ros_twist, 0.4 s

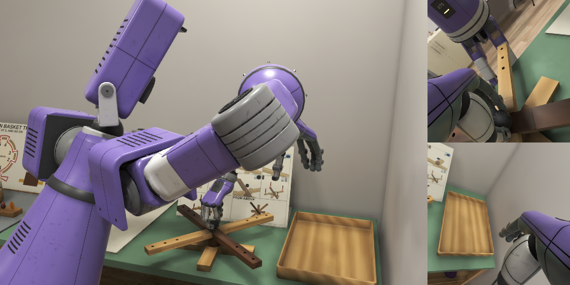R 404 -267 380, 0 0 -100, 100 0 0, 96, tips 15 -12 123, 21 106 124, 4 106 125, -13 107 122. L 468 91 99, 6 -1 -100, 98 17 6, 23, tips 14 -26 124, 24 -63 125, 6 -64 125, -10 -43 56. Base. Camera -340 -862 699, 62 74 -26, 76 -65 0

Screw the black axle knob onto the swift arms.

right_twist: {linear: {x: 0.000, y: 0.000, z: 0.000}, angular: {x: 0.00, y: 0.00, z: 0.00}}
right_gripper: {position: 0.096}
right_thumb: {thumb_x: 0.000, thumb_y: 0.000, thumb_z: 0.000}
right_index: {index_x: 0.000, index_y: 0.000, index_z: 0.000}
right_middle: {middle_x: 0.000, middle_y: 0.000, middle_z: 0.000}
right_ring: {ring_x: 0.000, ring_y: 0.000, ring_z: 0.000}
left_twist: {linear: {x: 0.002, y: 0.001, z: -0.001}, angular: {x: 0.01, y: 0.00, z: -1.72}}
left_gripper: {position: 0.008}
left_thumb: {thumb_x: 0.000, thumb_y: 0.000, thumb_z: 0.000}
left_index: {index_x: 0.000, index_y: 0.000, index_z: 0.000}
left_middle: {middle_x: 0.000, middle_y: 0.000, middle_z: 0.000}
left_ring: {ring_x: 0.000, ring_y: 0.000, ring_z: 0.000}
cmd_vel: {linear: {x: 0.000, y: 0.000}, angular: {z: 0.000}}
